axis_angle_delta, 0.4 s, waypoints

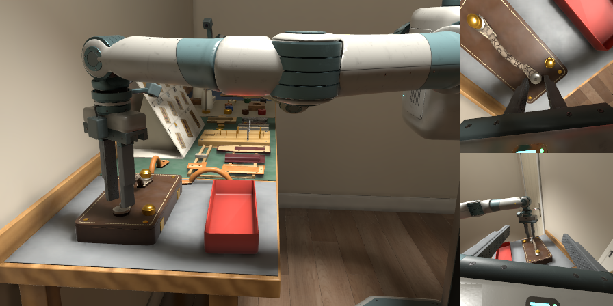R 711 -15 283, 24 97 -7, 93 -25 -26, 128. L 749 401 73, 0 0 -100, -82 57 0, 37. Base. Camera 456 1162 398, 11 -95 -29, -99 -11 0

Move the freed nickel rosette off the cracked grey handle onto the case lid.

right position: 0.0 0.0 0.0
left position: 0.1 -0.1 -1.9
base: 0.0 0.0 0.0
